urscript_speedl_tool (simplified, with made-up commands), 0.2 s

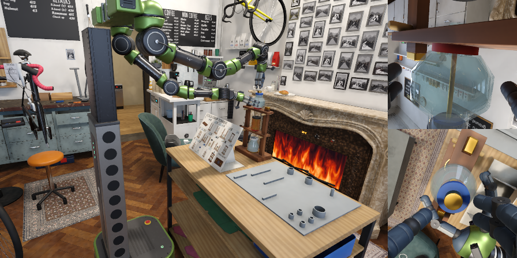R 437 165 1468, 2 100 0, -54 1 -84, 45, tips 0 -31 145, 12 31 146, -12 30 147. L 429 273 1470, 94 21 -27, 28 0 96, 112, tips 0 64 146, 12 -64 146, -12 -65 147. Base. Camera 657, 1 31 95, 100 -2 0

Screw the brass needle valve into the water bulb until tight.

right: speedl(in_tool([0.001, -0.002, -0.156, 0.00, 0.00, 0.00]), a=5)
right: rq_move(162)
right: set_thumb([0.000, 0.000, 0.000])
right: set_index([0.000, 0.000, 0.000])
right: set_middle([0.000, 0.000, 0.000])
left: speedl(in_tool([-0.004, 0.000, -0.139, 0.00, 0.00, 0.00]), a=5)
left: rq_move(29)
left: set_thumb([0.000, 0.000, 0.000])
left: set_index([0.000, 0.000, 0.000])
left: set_middle([0.000, 0.000, 0.000])
set_base([0.000, 0.000, 0.00])
